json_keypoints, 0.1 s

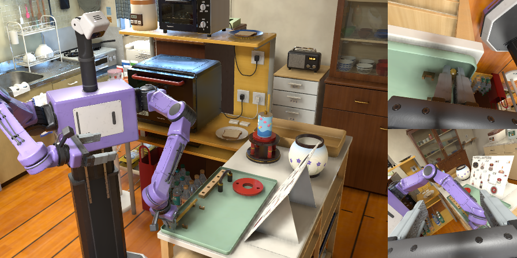R 546 -101 437, -18 97 -15, 96 13 -24, 94. L 505 130 24, -22 35 -91, -85 -53 0, 11. Base. Camera 1677 -392 1000, -80 43 -41, 48 88 -2
{"right": {"points": [566.5, -217.7, 455.8, 490.8, -108.7, 451.3, 600.3, -93.3, 423.5]}, "left": {"points": [531.3, 87.9, 132.9, 492.0, 122.2, 23.8, 517.9, 138.6, 23.9]}, "base": [0.0, 0.0, 0.000]}

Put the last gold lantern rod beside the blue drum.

{"right": {"points": [566.4, -217.4, 455.9, 490.7, -108.3, 451.4, 600.2, -93.0, 423.6]}, "left": {"points": [531.4, 87.9, 136.9, 496.7, 125.1, 27.8, 513.6, 135.7, 27.8]}}
